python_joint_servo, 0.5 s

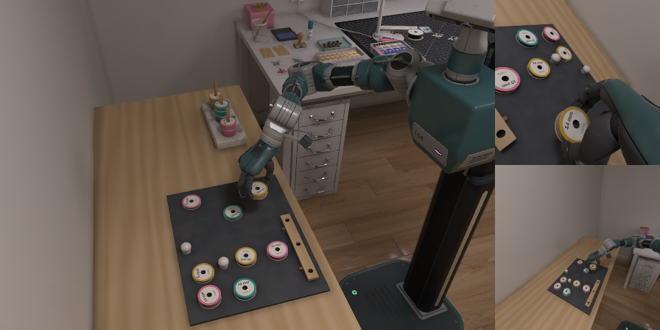R joints 53 55 -55 121 50 -74 40, 514 -134 113, 1 0 -100, 95 32 1, 49, tips 15 14 124, 24 78 125, 6 78 125, -10 42 56, -22 42 51. Torso joints 656. Base. Camera 825 700 948, -25 -72 -64, -94 34 -3
arm.servo_j([0.925, 0.959, -0.955, 2.116, 0.875, -1.293, 0.699])
arm.gripper.move(0.049)
arm.move_thumb(0.015, 0.014, 0.124)
arm.move_index(0.024, 0.078, 0.125)
arm.move_middle(0.006, 0.078, 0.125)
arm.move_ring(-0.010, 0.042, 0.056)
arm.move_little(-0.022, 0.042, 0.051)
torso.move(0.656)
base.move(0.000, 0.000, 0.000)

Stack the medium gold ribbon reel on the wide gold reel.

arm.servo_j([0.846, 1.301, -0.831, 2.090, 1.096, -1.122, 0.555])
arm.gripper.move(0.034)
arm.move_thumb(0.016, 0.029, 0.122)
arm.move_index(0.023, 0.070, 0.124)
arm.move_middle(0.006, 0.070, 0.123)
arm.move_little(-0.022, 0.042, 0.050)
